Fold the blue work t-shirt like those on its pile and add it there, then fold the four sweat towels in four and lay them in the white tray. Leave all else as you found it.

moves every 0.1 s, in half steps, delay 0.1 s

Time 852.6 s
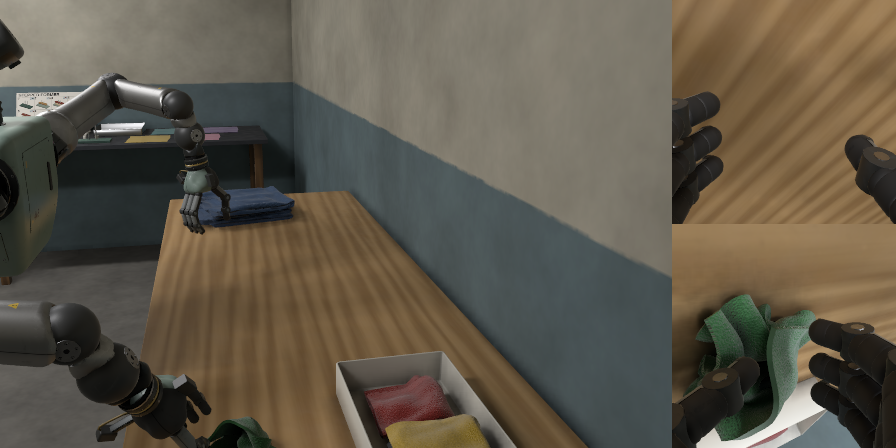C517 R450650459531576557453460579031t500475644i523524647m500524646r477524647e356576402 L418620646517598504568485572079t500549645i523452647m500452647r477452647e346539685

R507520522e528474499
R508516523e531476499
R507514522
R506510517
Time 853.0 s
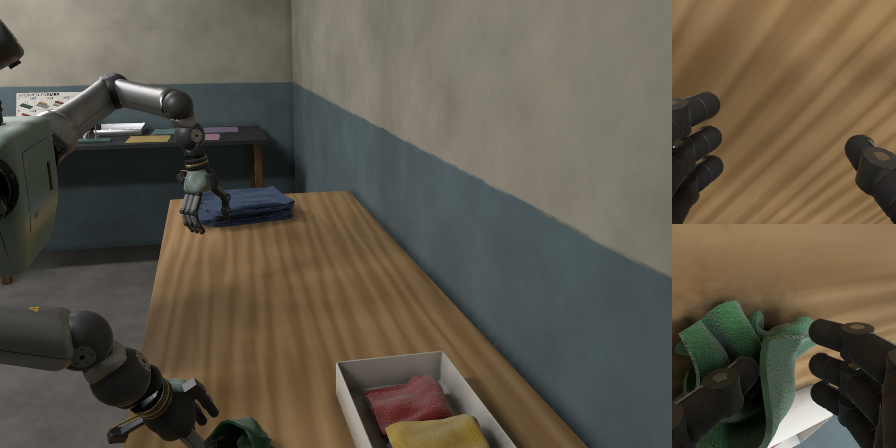C517 R452654464531576557453460579031t500475644i523524647m500524646r477524647e362572402 L418620646517598504568485572079t500549645i523452647m500452647r477452647e346539685

R504508514
R502506511
hold
hold
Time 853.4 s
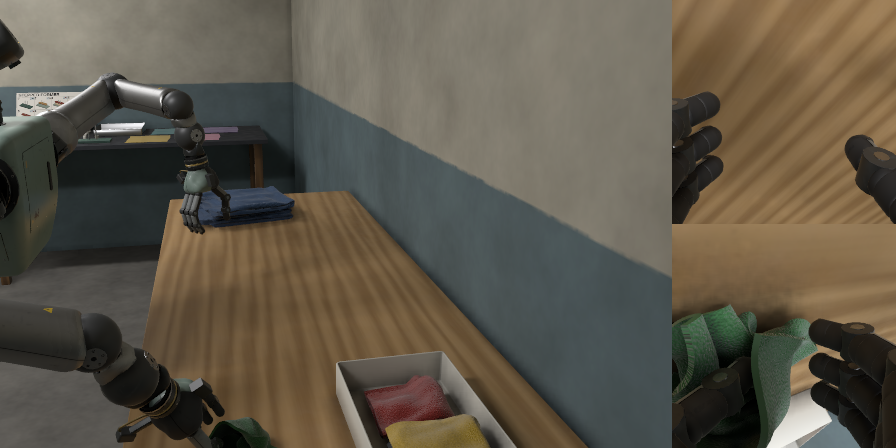C517 R454656467531576557453460579031t500475644i523524647m500524646r477524647e365571402 L418620646517598504568485572079t500549645i523452647m500452647r477452647e346539685

hold
hold
R501500497t500501501i500497500m500498501r500497500
R502502496t500504501i500495500m500496501r500494500
R502502496i500495500m500496500
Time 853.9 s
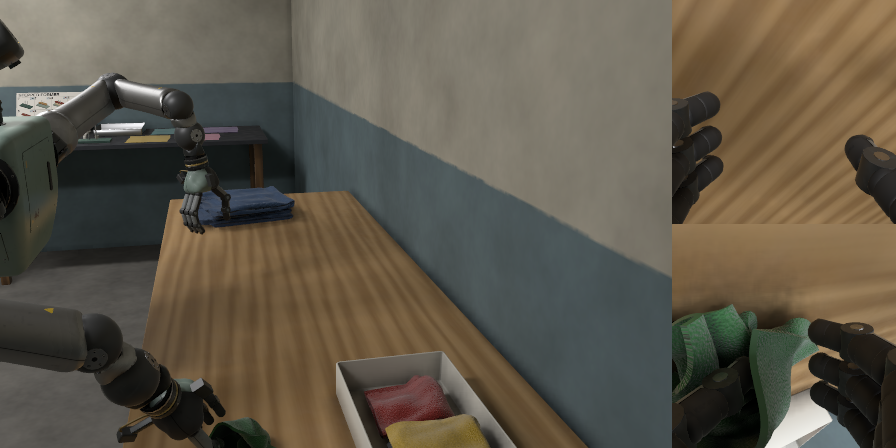C517 R454656467531576557453460579030t500475645i523523647m500523647r477523647e365571402 L418620646517598504568485572079t500549645i523452647m500452647r477452647e346539685

R500502496t500505500i500495500m500494500r500494500
R500502496t500506500i500495500m500494500r500495500
R500502496t500506500i500495500m500495500r500494500
R501502497t500506500i500495500m500494500r500494500
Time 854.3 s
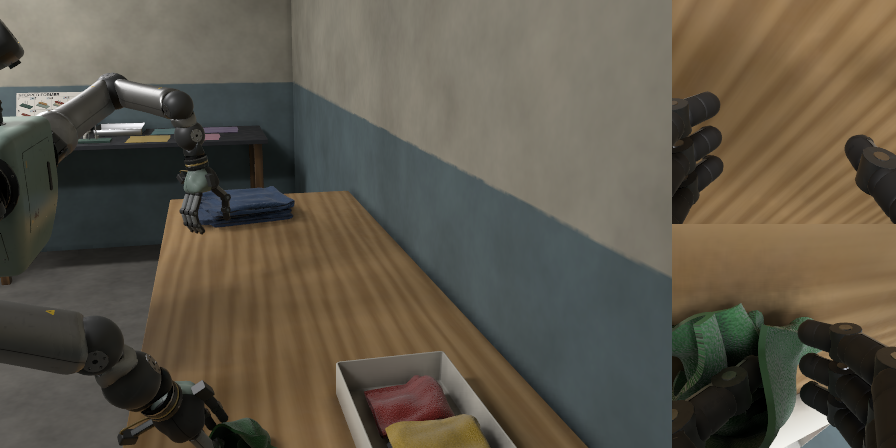C517 R455656466531576557453460579018t500481645i523517647m500517647r477516647e366571402 L418620646517598504568485572079t500549645i523452647m500452647r477452647e346539685

R501502497t500506500i500495500m500494500r500494500
Rt500506500i500495500m500494500r500494500
Rt500506500i500495500m500494500r500494500
Rt500506500i500495500m500494500r500494500
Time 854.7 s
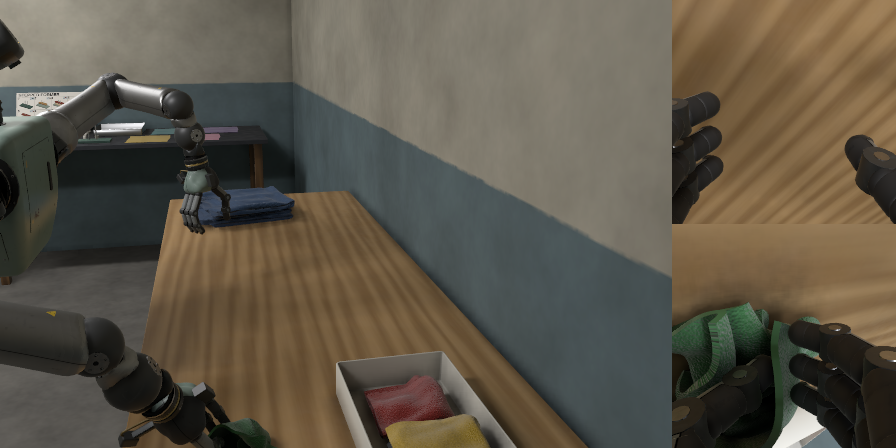C517 R455656466531576557453460579005t500488645i523511647m500510647r477509647e366571402 L418620646517598504568485572079t500549645i523452647m500452647r477452647e346539685

Rt500506500i500495500m500494500r500494500
Rt500507499i500494500m500493499r500494499
Rt500503499i500494500m500496499r500495500
Ri500494499m500496498
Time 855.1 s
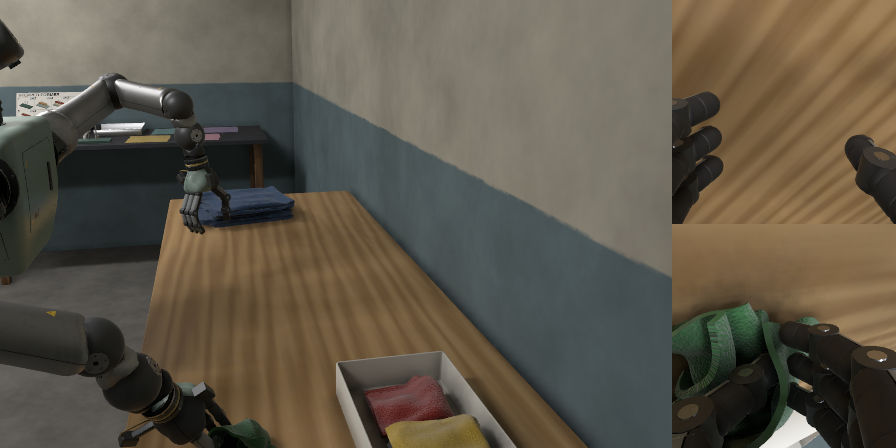C517 R455656466531576557453460579002t500489647i523505647m500509649r477503647e366571402 L418620646517598504568485572079t500549645i523452647m500452647r477452647e346539685

Rt500508497i500498499m500493497r500498499
Rt500514494i500497498m500490496r500496497
Rt500519491i500495497m500487495r500494496
Rt500519490m500486494r500494497
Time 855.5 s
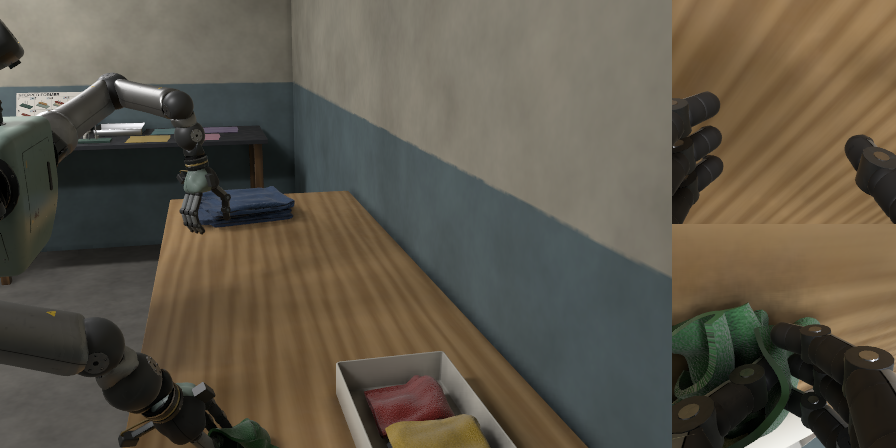C517 R455656466531576557453460579001t500491646i523501646m500509648r477499645e366571402 L418620646517598504568485572079t500549645i523452647m500452647r477452647e346539685

Rt500518491r500496498
hold
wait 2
R500496500497498499500 L498500501500502500500t500497500i500503500m500502500r500503500
R498490501 L498498501502504499500t500494500i500506500m500506500r500506500
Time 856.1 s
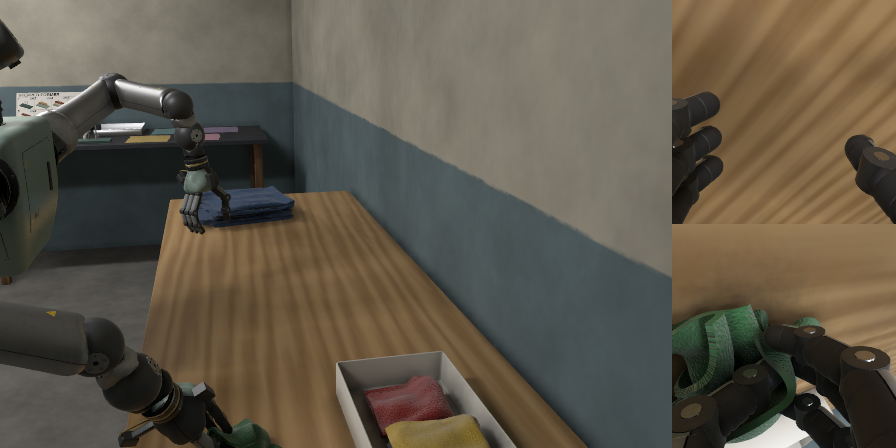C517 R455656466531576557453460579001t500493646i523497644m500511648r477495643e366571402 L418620646517598504568485572079t500549645i523452647m500452647r477452647e346539685

R499484503496496498500 L498498501503506498500t500491500i500509500m500509500r500509500
R498480504492492495500 L500498500503510498500t500490500i500511500m500511500r500511500
R499474506490490495500 L500496500503512498500t500492500i500512500m500512500r500512500
R500468507488490496500 L501496502504514500500t500491500i500511500m500512500r500511500
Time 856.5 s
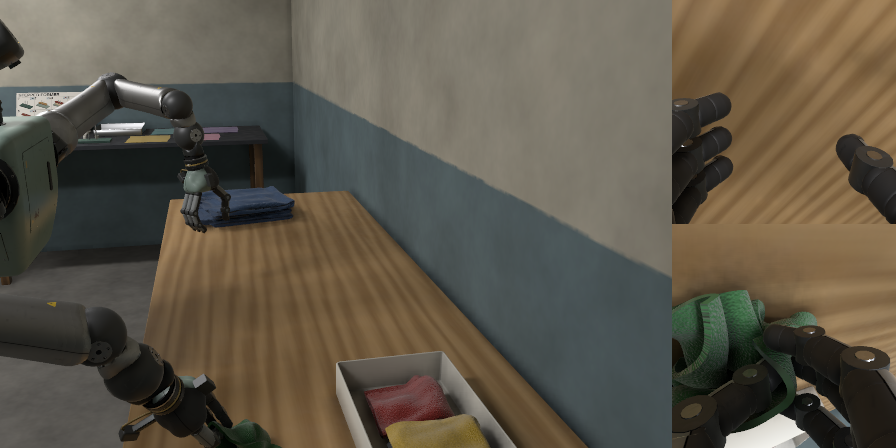C517 R455653466530577555449464578000t500493646i523497644m500511648r477495643e366570402 L418619647518598505571483568064t500542645i523461647m500460647r477461647e346539685

R501462509487488494500 L501496502506516498500t500490500i500505500m500505500r500505500
R502458511484486494500 L501496502507520496500t500495500i500504500m500505500r500504500
R503450512483484492500 L502494503507522496500i500501500m500501500r500501500
R504442517482484490500 L504494502508522497500t500496499i500504500m500504500r500504500
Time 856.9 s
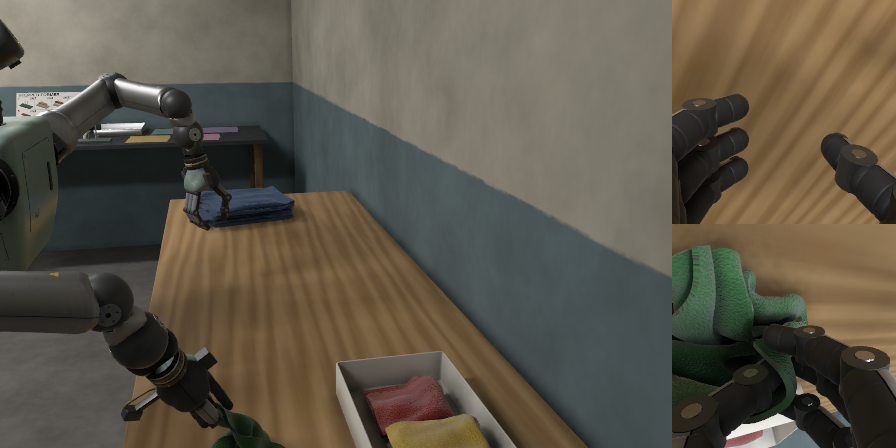C517 R455645468529582550441474577000t500493645i523497644m500511649r477494643e367569403 L419618647521598507579479558045t500533645i523470647m500470647r477470647e346539685

R505436518484490494500 L503494501509524496500t500498500i500502500m500501500r500501500
R504432517486496497500 L503494501508524495500t500495499m500502499r500502499
R506426517486498497500 L503494501508524495500t500499500m500500499r500500499
R508424519489500498500 L503494501508526497500r500499500
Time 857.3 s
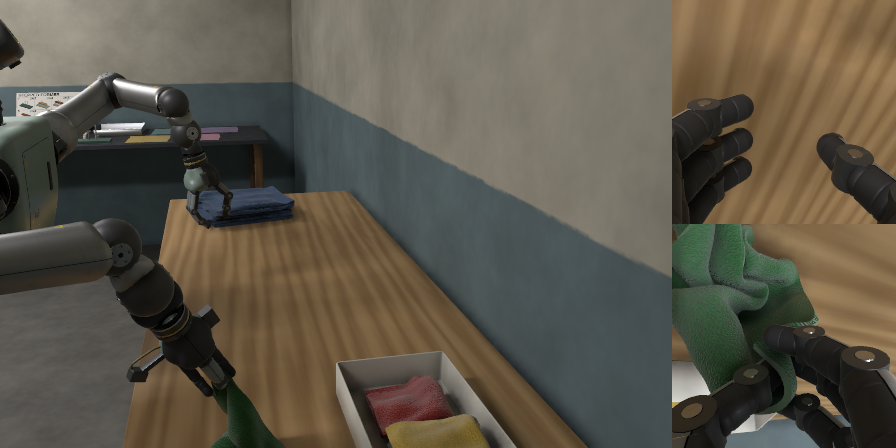C517 R457632471530586542434486574000t500493645i523497644m500511649r477494643e371567403 L420617647525596509587474542040t500530645i523472647m500472647r477472646e345539685

R509422521489500498500 L504494500508524497500m500499501r500499501e497496499
R509420521489500498500 L504494500509524496500m500499501
R510416522489500498500 L503494501509524496500
R509420525490500499500 L503496501507524496500
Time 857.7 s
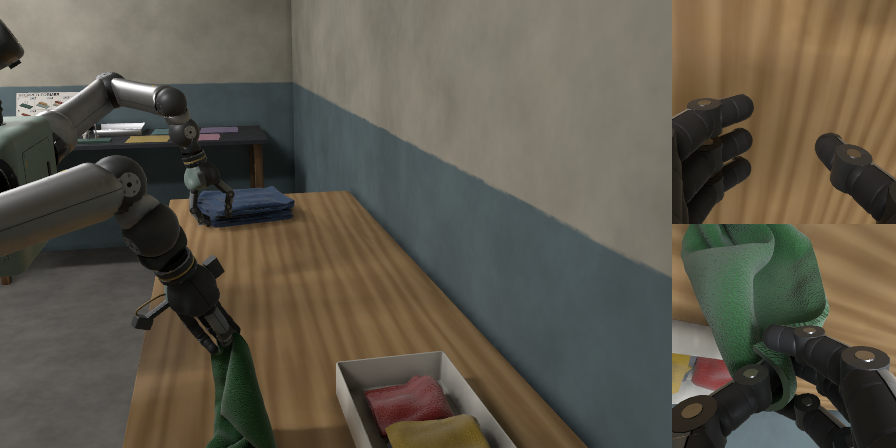C517 R459614475532588534434494575000t500493645i523497644m500511649r477494643e380562406 L422615647529595510592470523040t500529645i523472647m500472647r477471647e345539685

R508430523490500499500 L502496499507522496500
R508440523492500498500e539458523 L502496499507520496500
R508442523492502498500e529442522 L502494499507518496500
R510440527491502497500e525428527 L502494499508520497500
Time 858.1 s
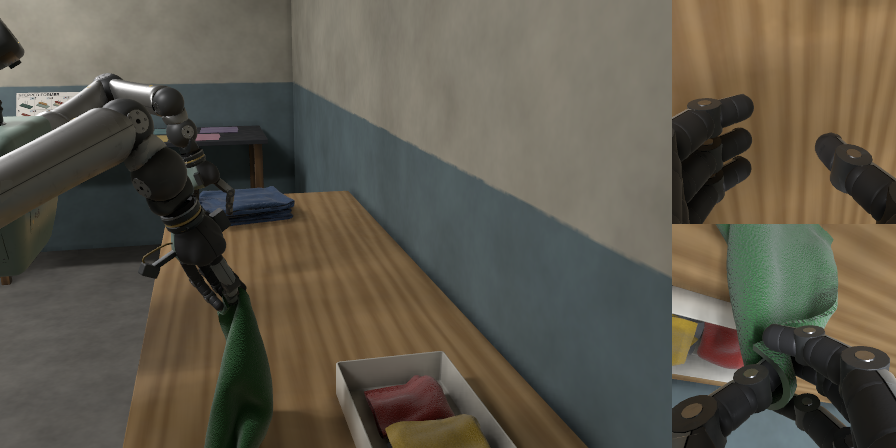C517 R461599480532590528434500575000t500493645i523497644m500511649r477494643e389554410 L423615647533594510594466505040t500529645i523472647m500472647r477471647e343540686

R511440531491500497500e523424532 L502496499508524497500
R511444536492500498500e521424536 L502496499508524497500
R510448541493500497500e516424540 L502496499508524495500
R510450548495500496500e511422543 L502496496508524495500
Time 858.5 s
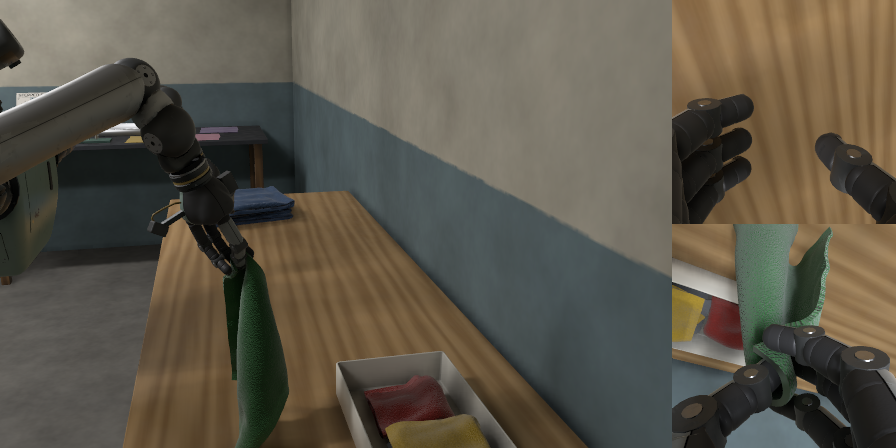C517 R464586487534591521435507576000t500493645i523497644m500511649r477494643e394538417 L424613647537593510593465487040t500529645i523472647m500472647r477471647e342540686

R508450557495500496500e509420551 L501496497509524496500
R508452564496498498500e511426557 L501494497509524496500
R509454568496498498500e518436560 L501494497508524495500
R509454573495500496500e522444564 L502494496510522493500
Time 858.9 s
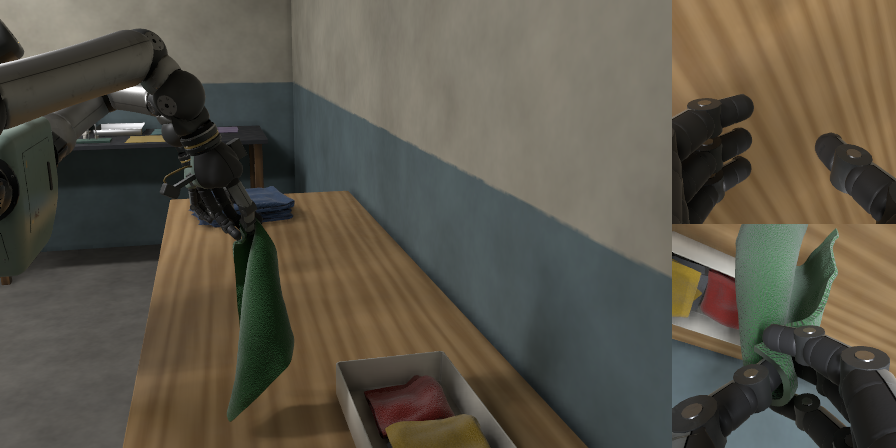C517 R466575499536591518435511575000t500493645i523497644m500511649r477494643e397521428 L424612647541591509587464468040t500529645i523472647m500472647r477471647e340542687

R506460575495500496500e523450569 L501496494511522495500
R505466578e510444574 L501496494511522495500
R506470579498498497500e506446575 L501496494513522494500
R505474578497498495500e511458576 L501496494512524492500
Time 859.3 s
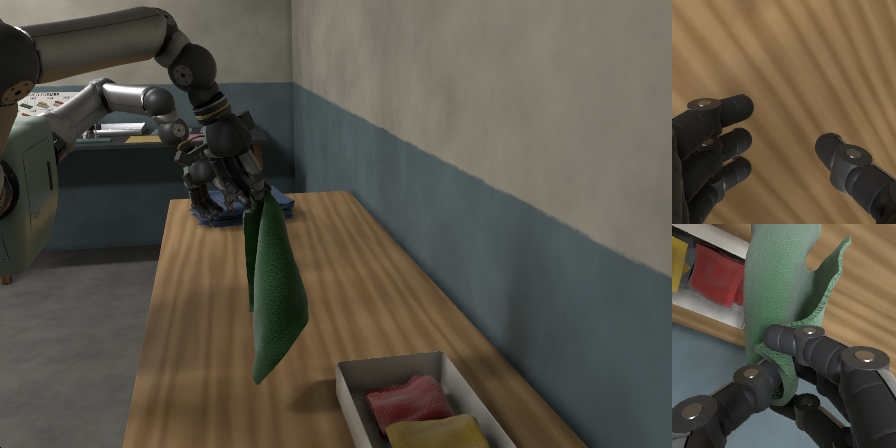C517 R468566515538591515435515574000t500493645i523497644m500511649r477494643e401508443 L425611646546588509579464451040t500529645i523472647m500472647r477471647e338543687

R505484573495500496500 L501496494510522493500
R505490573 L503496493511522495500
R505492573499500498500 L503496493513522494500
R504494572 L502496492512522492500
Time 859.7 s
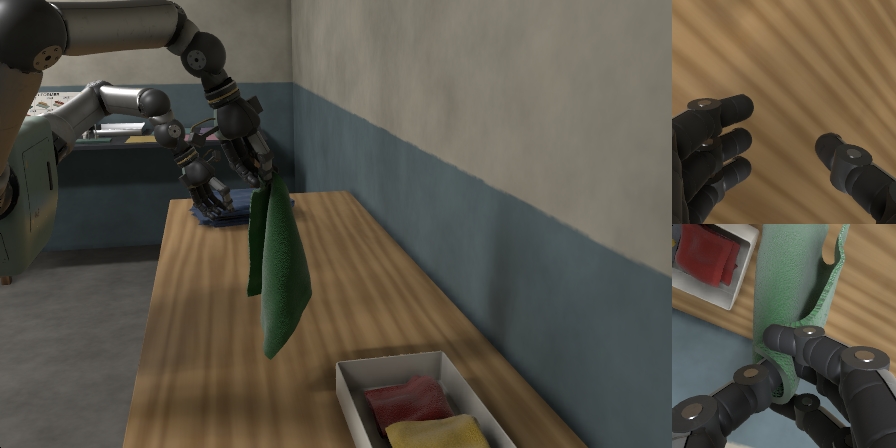C517 R469562533540591512435519574000t500493645i523497644m500511649r477494643e404501460 L426610645552585508567466435040t500529645i523472647m500472647r477471647e336544688

R502496573499500498500 L502496492510522493500
R500496574e508488571 L502496492511522495500e489502502
R503496574501500497500e504488572 L505496492513524494500
R502494573501500497500 L505496490512524492500
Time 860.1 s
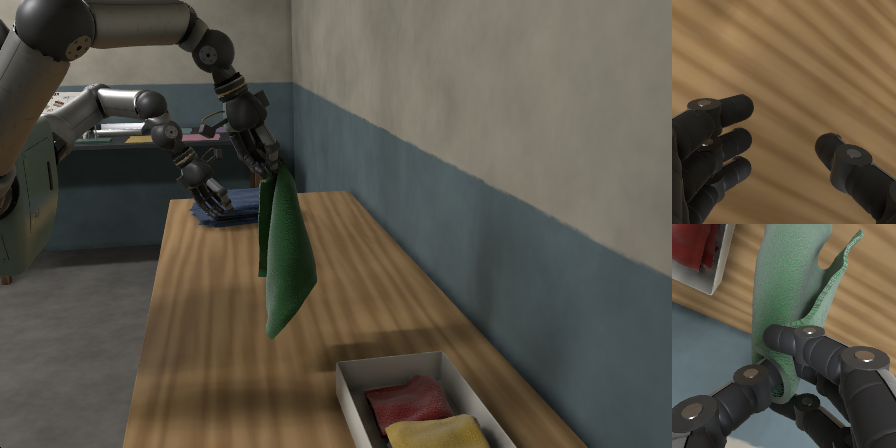C517 R470561549540591511435520574000t500493645i523497644m500511649r477494643e407498475 L427609643556582507554469421040t500529645i523472647m500472647r477471647e334546688

R500496574499500498500 L503498491510522493500
R500498577499500498500 L503496491511522495500
R500498577 L503496491513522494500
R500496577499500498500 L503496491513522494500
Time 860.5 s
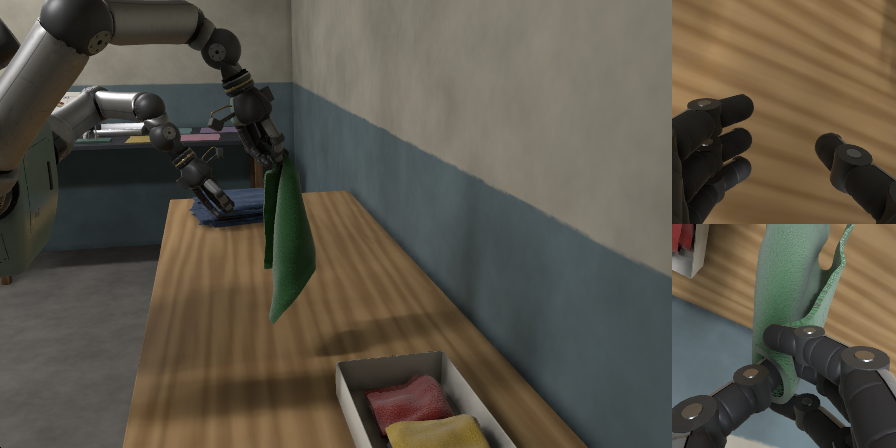C517 R471560566541591510436521574000t500493645i523497644m500511649r477494643e407498492 L429609642561579503538475411040t500529645i523472647m500472647r477471647e332548689

R498498575 L503496491510522493500
R496498572 L503496491510520493500
R497498562501500497500 L502498492508518495500
R498498552 L502496492507516496500
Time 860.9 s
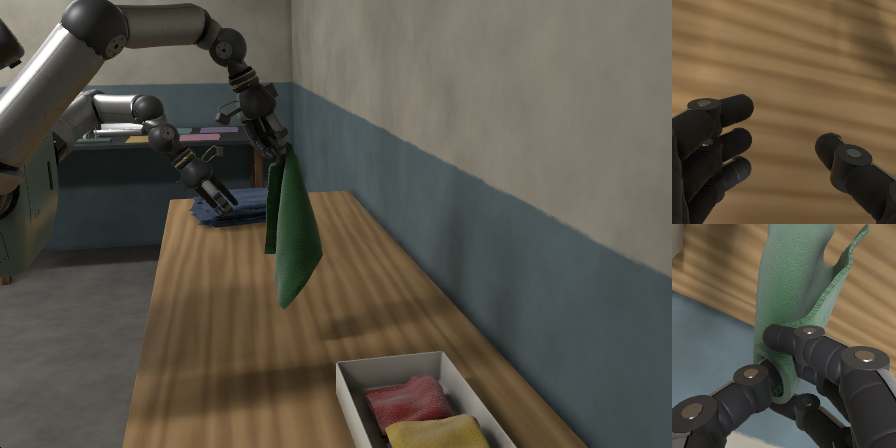C517 R471560583542590509436522573000t500493645i523497644m500511649r477494643e406500510 L430608640565576500521482404040t500529645i523472647m500472647r477471647e330551690

R498500544 L502496492508512497500
R498500537 L502498492506510498500
R499500527499500498500 L503500493505510497500
R499498520 L500498496503508498500
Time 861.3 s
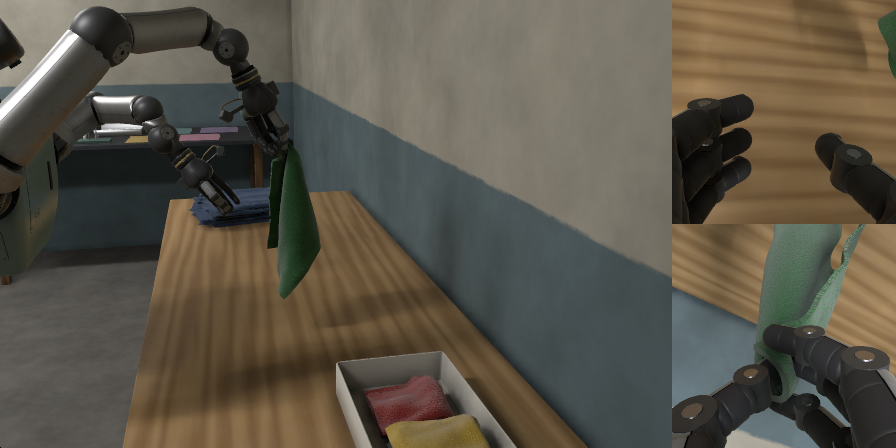C517 R471560594542590509436522574000t500493645i523497644m500511649r477494643e404503522 L431607639566575497511487402040t500529645i523472647m500472647r477471647e329552690

R497498514 L498498497502504499500
hold
hold
R498500497
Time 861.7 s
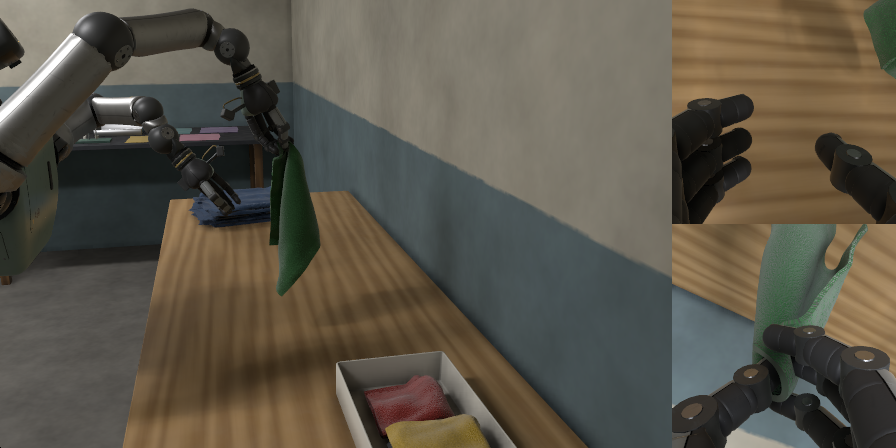C517 R471560598543590509436523573000t500493645i523497644m500511649r477494643e402505527 L431607638567574496507488401040t500529645i523472647m500472647r477471647e328553690

hold
hold
L498500497
hold
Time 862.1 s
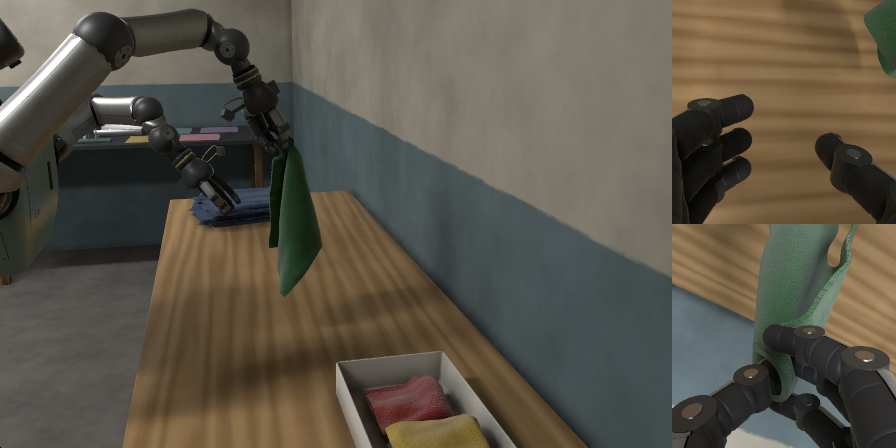C517 R471560598543590509436523573000t500493645i523497644m500511649r477494643e402505527 L431607638567574496507488401040t500529645i523472647m500472647r477471647e328553690

hold
hold
hold
hold
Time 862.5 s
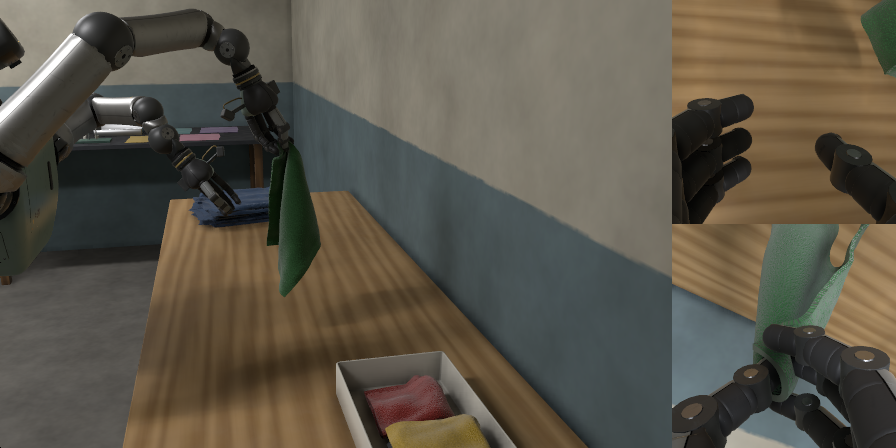C517 R471560598543590509436523573000t500493645i523497644m500511649r477494643e402505527 L431607638567574496507488401040t500529645i523472647m500472647r477471647e328553690

hold
hold
hold
hold
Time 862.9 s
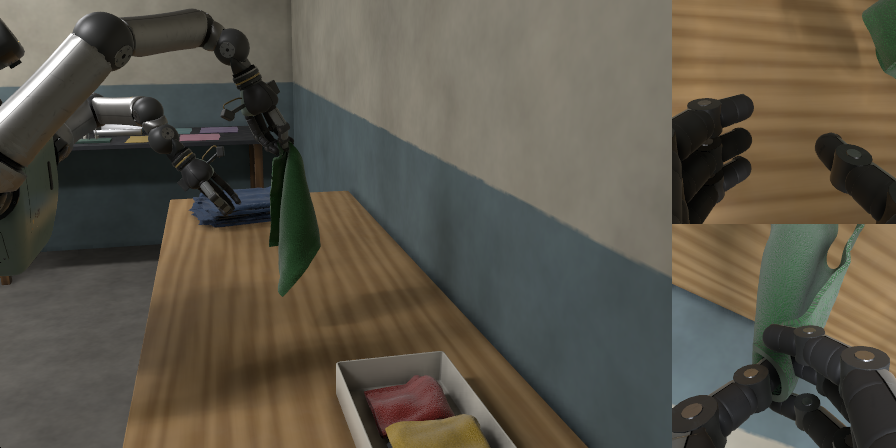C517 R471560598543590509436523573000t500493645i523497644m500511649r477494643e402505527 L431607638567574496507488401040t500529645i523472647m500472647r477471647e328553690

hold
hold
hold
hold
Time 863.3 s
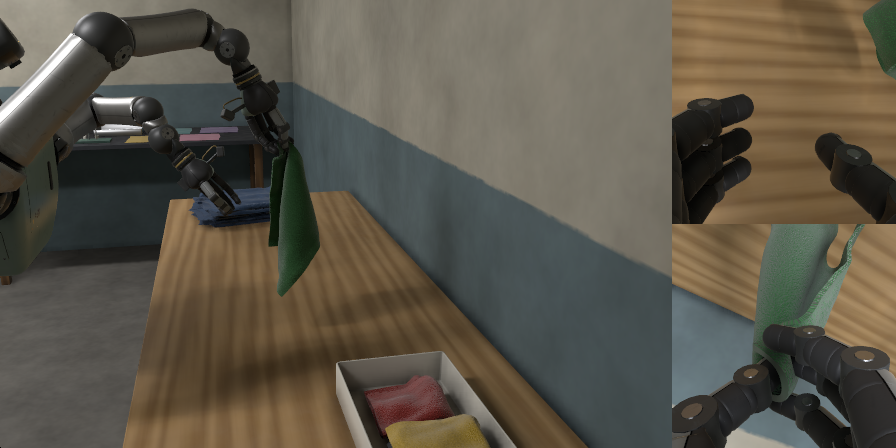C517 R471560598543590509436523573000t500493645i523497644m500511649r477494643e402505527 L431607638567574496507488401040t500529645i523472647m500472647r477471647e328553690

hold
hold
hold
hold
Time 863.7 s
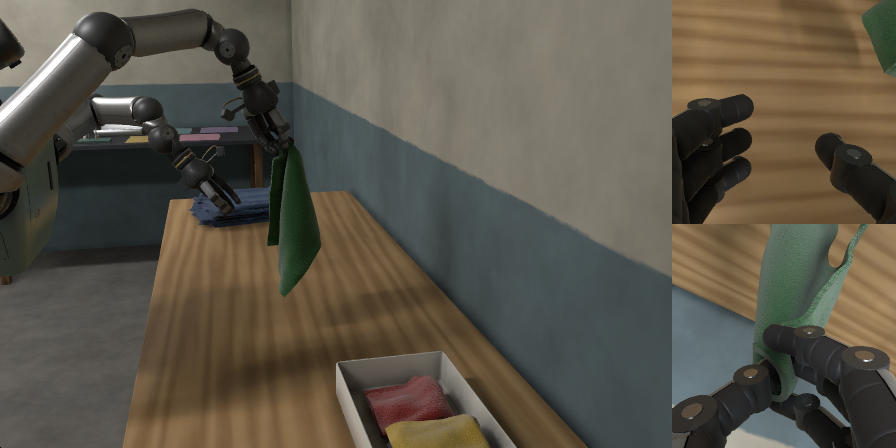C517 R471560598543590509436523573000t500493645i523497644m500511649r477494643e402505527 L431607638567574496507488401040t500529645i523472647m500472647r477471647e328553690

hold
hold
hold
hold
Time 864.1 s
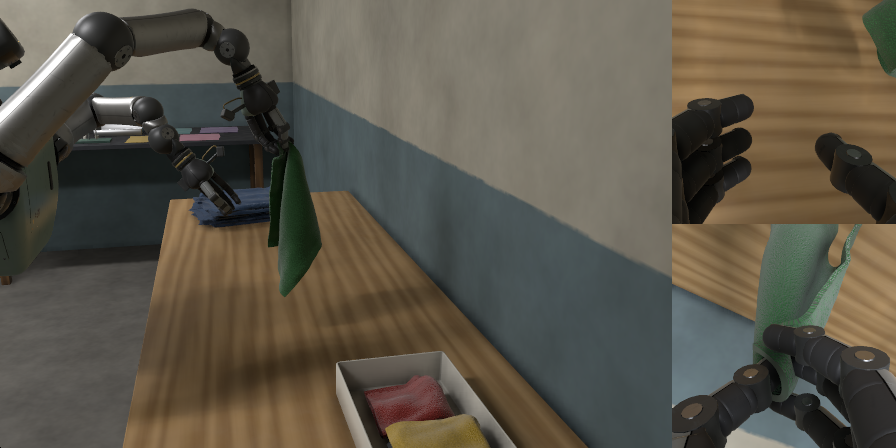C517 R471560598543590509436523573000t500493645i523497644m500511649r477494643e402505527 L431607638567574496507488401040t500529645i523472647m500472647r477471647e328553690

hold
hold
hold
hold
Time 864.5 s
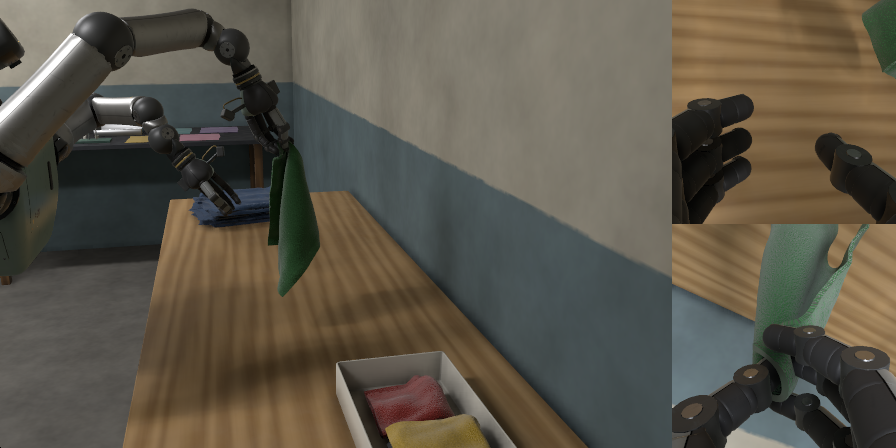C517 R471560598543590509436523573000t500493645i523497644m500511649r477494643e402505527 L431607638567574496507488401040t500529645i523472647m500472647r477471647e328553690

hold
hold
hold
L498498497m500501500r500501500
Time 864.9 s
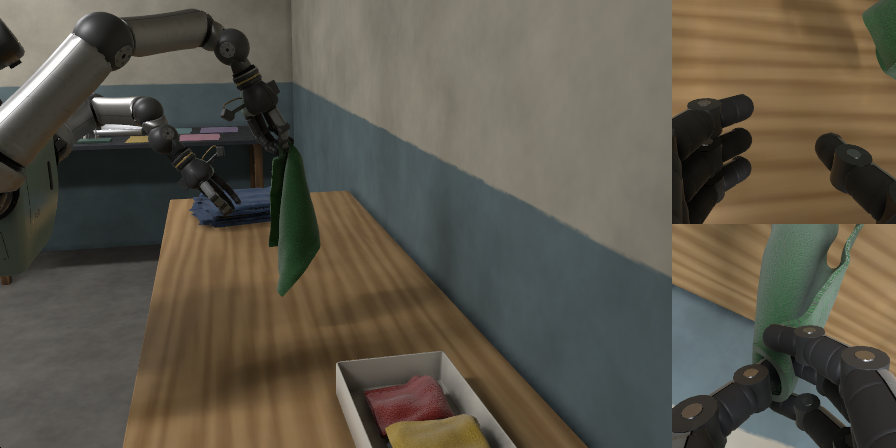C517 R471560598543590509436523573000t500493645i523497644m500511649r477494643e402505527 L431607638567574496507488401040t500529645i523472647m500472647r477471647e328553690

L501498490501500497500t500496500i500504500m500504500r500505500
L506500484502500496500t500496499i500502499m500503499r500503499
L511502476505498492500t500499500i500501500m500502500r500502500
L516502470505498490500t500499500i500501500m500501500r500501500
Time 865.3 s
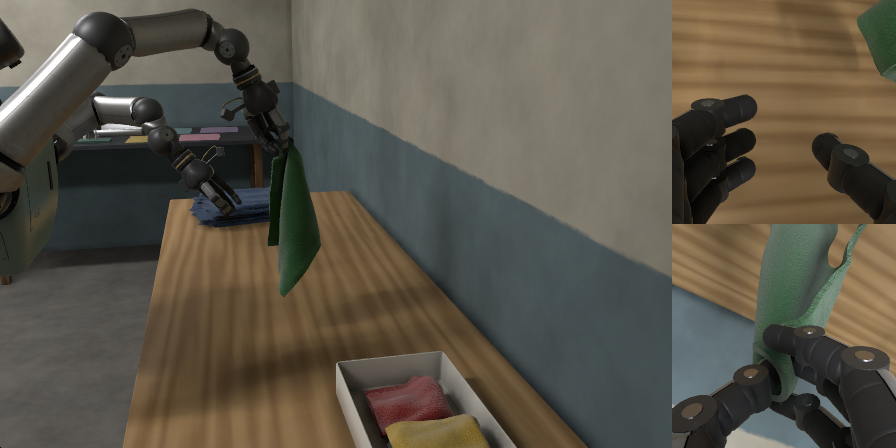C517 R471560598543590509436523573000t500493645i523497644m500511649r477494643e402505527 L432607636568573497507489401034t500527645i523475646m500475646r477475646e330552690

L521502463507498488500t500494498i500504499m500504499r500504499
L523502459506496487500t500499500i500501500m500501500r500501500
L526504455507496486500t500498500i500501500m500502500r500502500
L527504457507498486500t500501501m500499501r500499501
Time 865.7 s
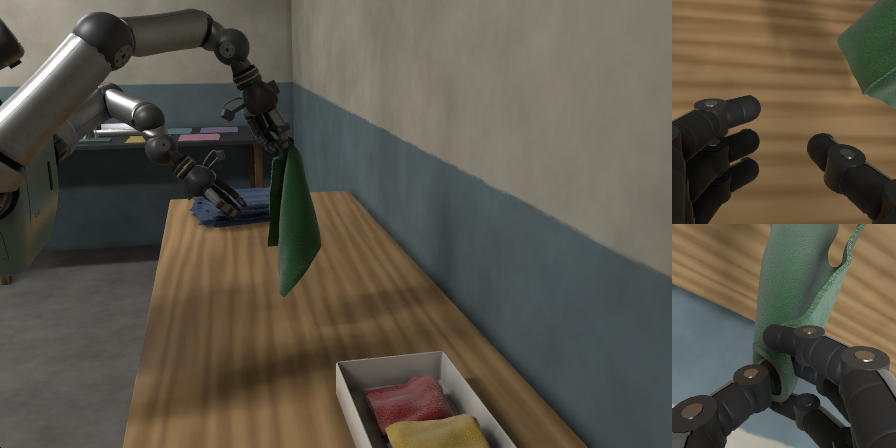C517 R471560598543590509436523573000t500493645i523497644m500511649r477494643e402505527 L438608628575566502509493401030t500524644i523476646m500476646r477477646e340546688

L528504458507498486500
L526506459507496486500r500499500
L529510460506496487500
L531514463507496488500
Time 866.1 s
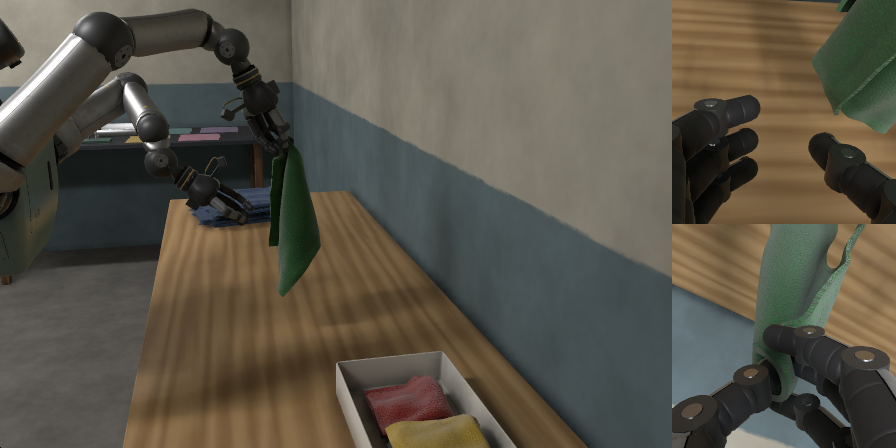C517 R471560598543590509436523573000t500493645i523497644m500511649r477494643e402505527 L444609619581558507510497401032t500525645i523476646m500476647r477476647e358538681

L527512468505496490500
L521510474503496491500
L516510480503498493500
L513506487504500495500
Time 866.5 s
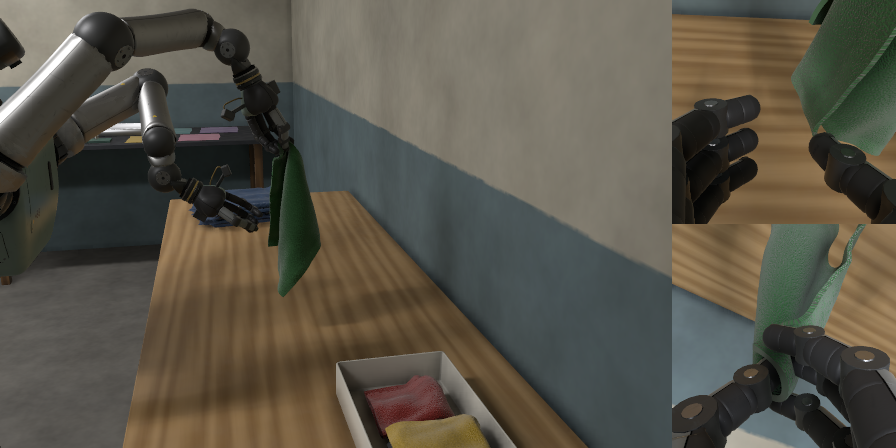C517 R471560597543590509436523573000t500493645i523497644m500511649r477494643e402505527 L451612613585551511513499401032t500525645i523476646m500476647r477476647e375535670

L506502494
hold
hold
hold
L500502493500498500500t500499500i500501500m500501499r500501500
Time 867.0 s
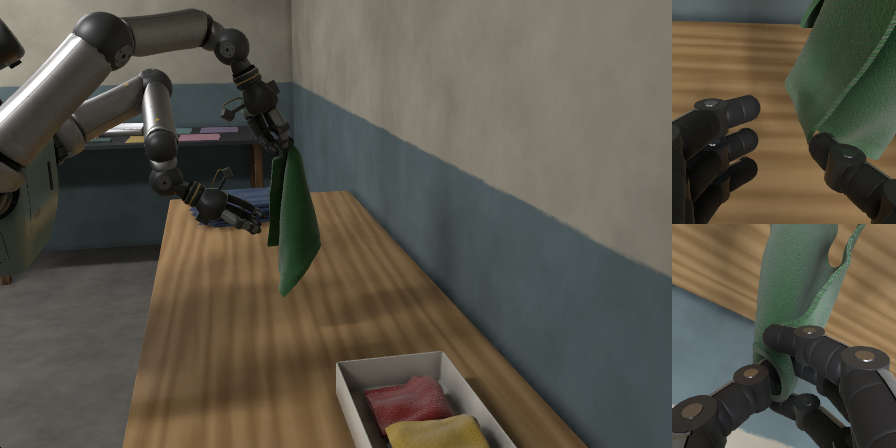C517 R471560597543590509436523573000t500493645i523497644m500511649r477494643e402505527 L452612612586550511513500401032t500525645i523476646m500476647r477476647e379536668

L503506491500494500500
L507508488500492500500m500501500
L508508487500492500500
L510512486500492500500
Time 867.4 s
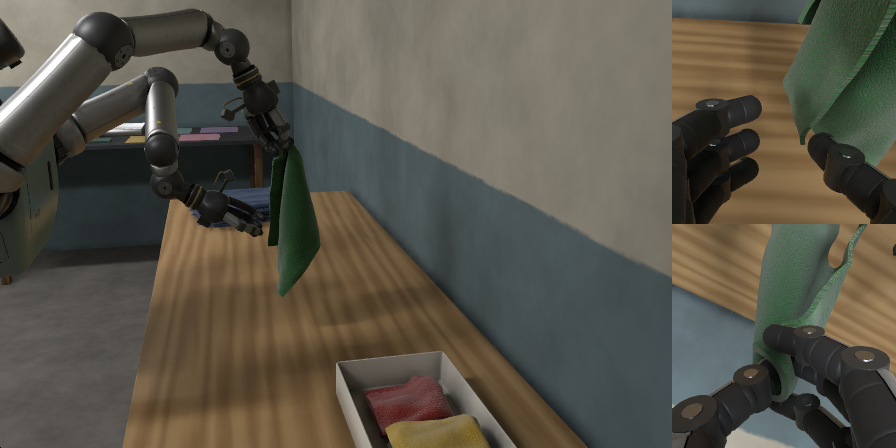C517 R471560597543590509436523573000t500493645i523497644m500511649r477494643e402505527 L453614610585550515517500401030t500525645i523477646m500477647r477477647e385534662

L514516489500494500500e533498459
L522518498
L529514505502498499500
L525512510
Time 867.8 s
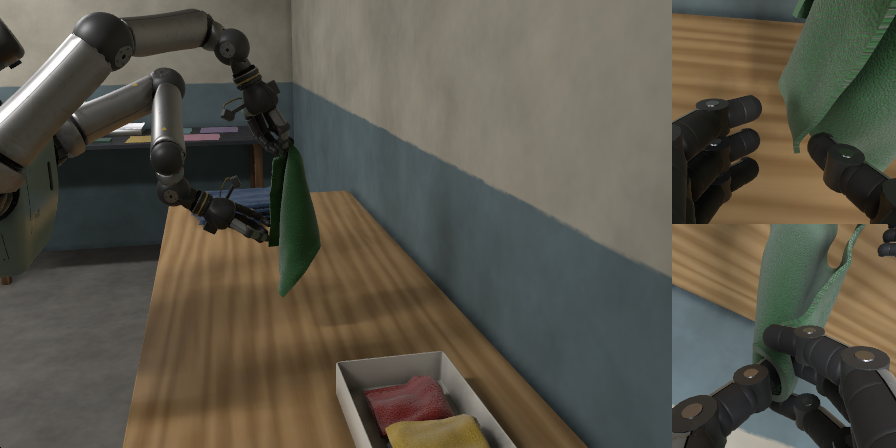C517 R471560597543590509436523573000t500493645i523497644m500511649r477494643e402505527 L458617609585550518520500402030t500524645i523477646m500477647r477477647e391534655

L519510507
L513506506
L509504503
hold
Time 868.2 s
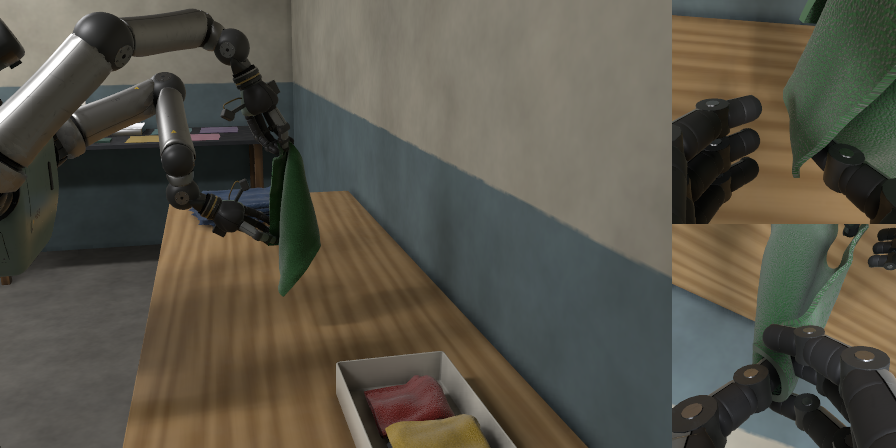C517 R471560597543590509436523573000t500493645i523497644m500511649r477494643e402505527 L462619611585550518521500402030t500524645i523477646m500477647r477477647e390537658

L500500500
hold
hold
hold
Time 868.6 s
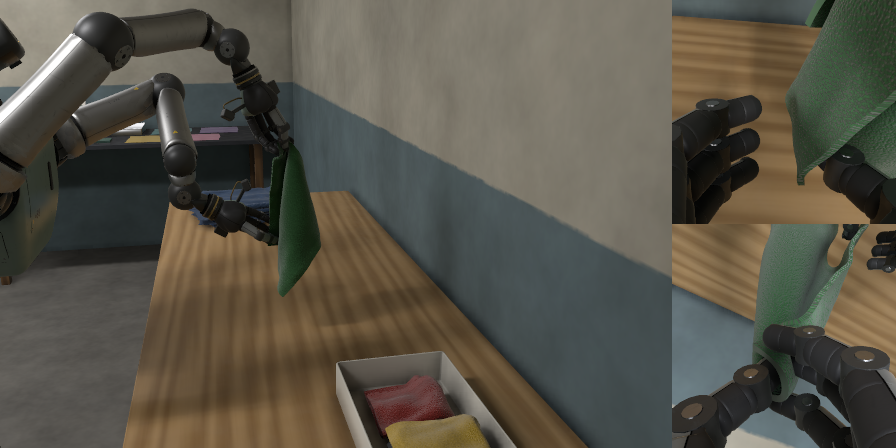C517 R471560597543590509436523573000t500493645i523497644m500511649r477494643e402505527 L463619612585550518521500402030t500524645i523477646m500477647r477477647e390538659

hold
hold
hold
hold
hold
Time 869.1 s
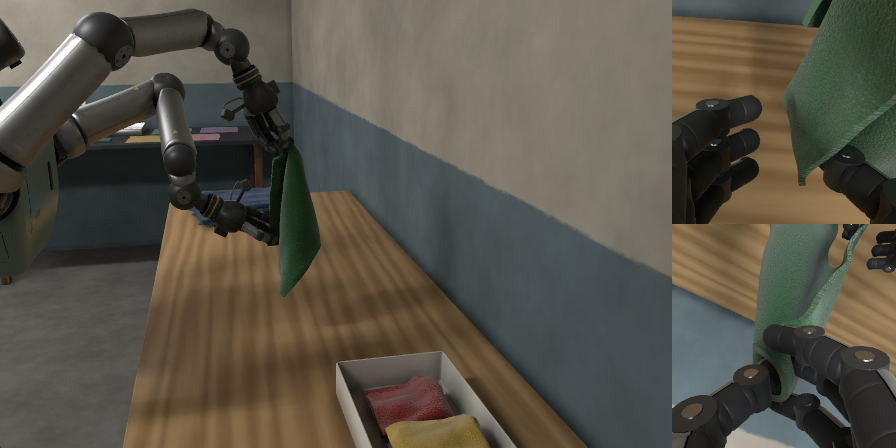C517 R471560597543590509436523573000t500493645i523497644m500511649r477494643e402505527 L463619612585550518521500402030t500524645i523477646m500477647r477477647e390538659

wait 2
L500500496t500498500i500502500m500503500r500503500
L500502493i500500501m500502500r500501500
L502502492t500494498i500503500m500504499r500503499
L502500492t500498500i500502500m500503500r500502500
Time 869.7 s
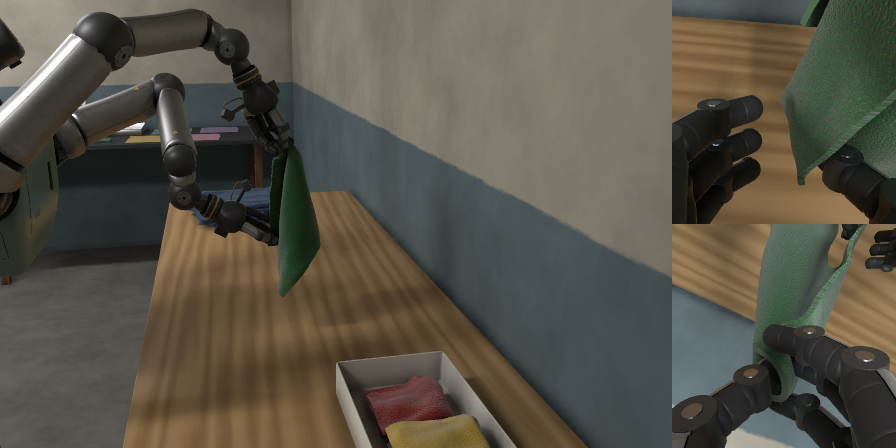C517 R471560597543590509436523573000t500493645i523497644m500511649r477494643e402505527 L463619611585550518521500402027t500523645i523478646m500478647r477478647e390538658

L500500493t500496500i500505500m500505500r500505500
L500500493t500497501i500505500m500505500
Lt500497501i500505500m500505500r500505500
L500500496t500496500i500505500m500505500r500505500
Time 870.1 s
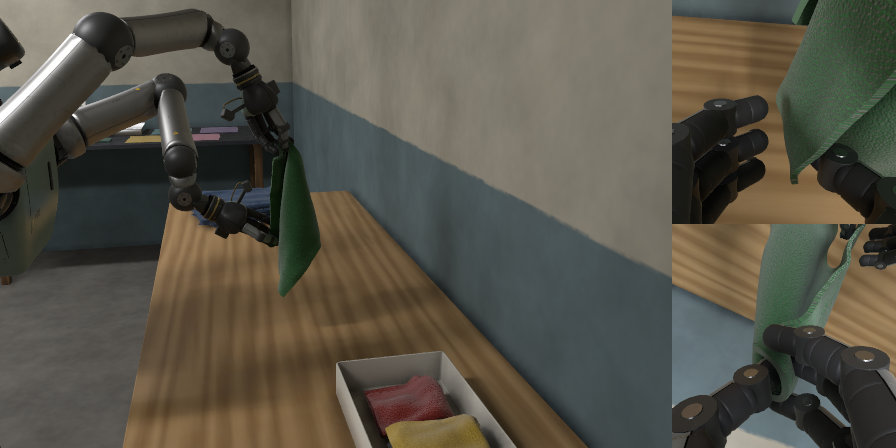C517 R471560597543590509436523573000t500493645i523497644m500511649r477494643e402505527 L464619610585550518521500402019t500519644i523482647m500483647r477482646e392538657

Lt500495500i500505500m500505500r500505500
L498500497t500495500i500505500m500505500r500505500
Lt500496500i500505500m500505500r500505500
Lt500495500i500505500m500505500r500505500
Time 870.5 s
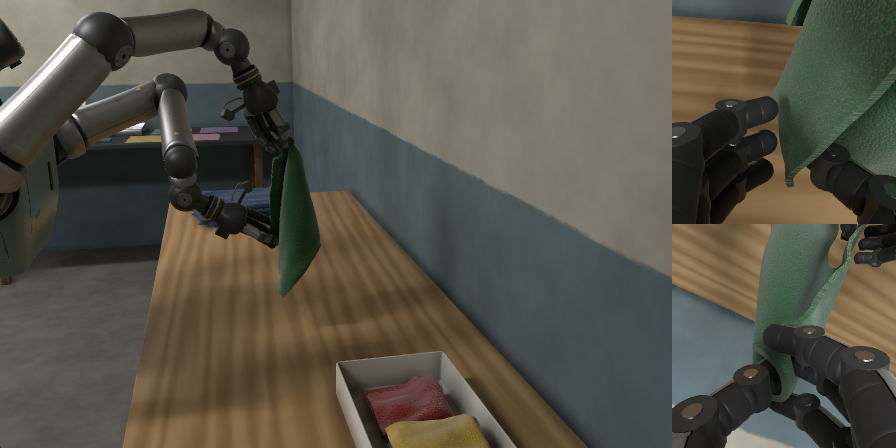C517 R471560597543590509436523573000t500493645i523497644m500511649r477494643e402505527 L464620609585550518521500402008t500515645i523488647m500489647r477488647e392538656

Lt500495500i500505500m500505500r500505500
Lt500495500i500505500m500505500r500505500
Lt500495500i500505500m500506500r500505500
Lt500494499i500505500m500507499r500505500
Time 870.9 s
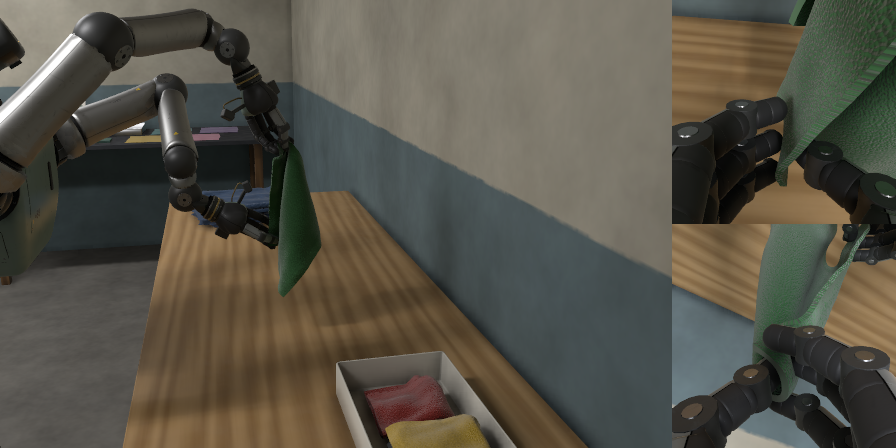C517 R471560597543590509436523573000t500493645i523497644m500511649r477494643e402505527 L464620609585550518521500402002t500512646i523493647m500492648r477493647e392538656

Lt500498499i500505500m500504499r500505500
Lt500492497i500503499m500507497r500502499
Lt500486494i500505497m500511495r500505497
Lt500481491i500507496m500513494r500507496
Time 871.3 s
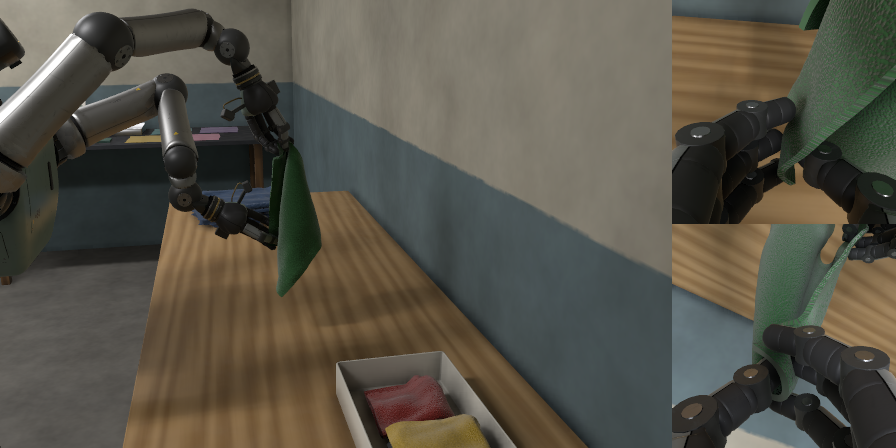C517 R471560597543590509436523573000t500493645i523497644m500511649r477494643e402505527 L464620609585550518521500402001t500512646i523498647m500493649r477498647e392538656

Lt500481491r500506497
hold
Rm500484494
hold
